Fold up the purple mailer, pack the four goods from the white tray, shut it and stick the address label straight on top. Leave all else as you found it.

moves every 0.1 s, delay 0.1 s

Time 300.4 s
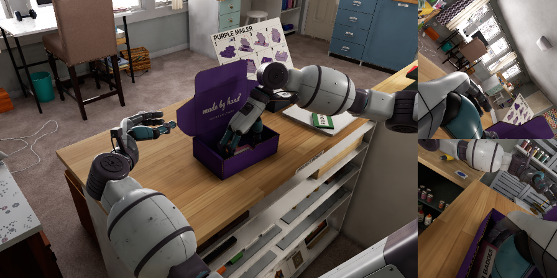C535 R526654456499600500418499442093t521500653i530613654m506613654e654626469 L468619443577505563563491423040t521472653i530412654m506412654e519643309

Rt500499500i500502500
Rt500499500i500502500m500501500
Rt500499500m500502500
Rt500497500i500503500m500504500
Rt500495500i500507500m500506500
Rt501497500i500505500
Rt501500500
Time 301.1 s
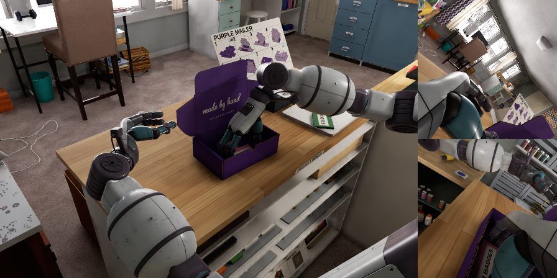C535 R526654456499600500418499442103t521495653i530619655m506618654e654626469 L468619443577505563563491423040t521472653i530412654m506412654e519643309

R500496500
R500477500
R501456502
R507449507
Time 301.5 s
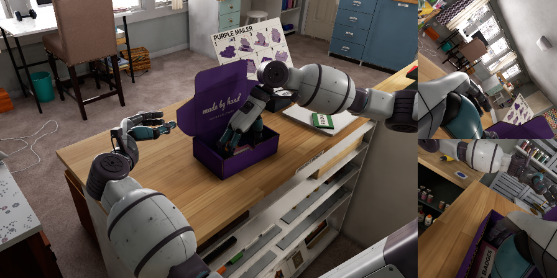C535 R526648456499600500418499442103t521496653i530620655m506620654e652623472 L468619443577505563563491423040t521472653i530412654m506412654e519643309

R516456513
R529473523m499500500
R538489533499499500500
R544498537
